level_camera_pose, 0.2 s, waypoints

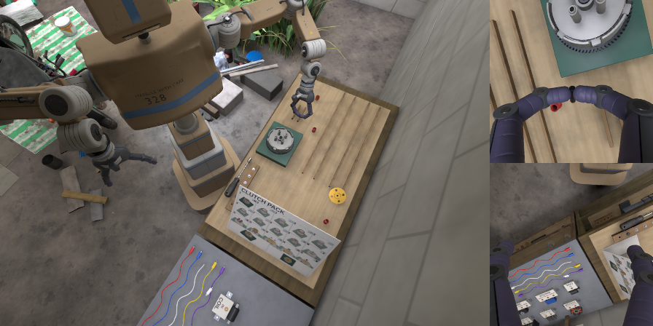R -382 687 263, 0 100 0, 88 0 48, 126, tips 0 -74 146, 0 74 147. L 225 978 644, -7 91 -41, -70 25 67, 1, tips 0 10 130, 0 -8 130. Base. Camera 1961, -4 92 39, 100 4 0
R405672316500600500588500548126t500500500i500500500 L556745411493591459430525567001t500500500i500500500 B500500500

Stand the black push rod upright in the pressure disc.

L539742396462560429415506552000t500497498i500507496
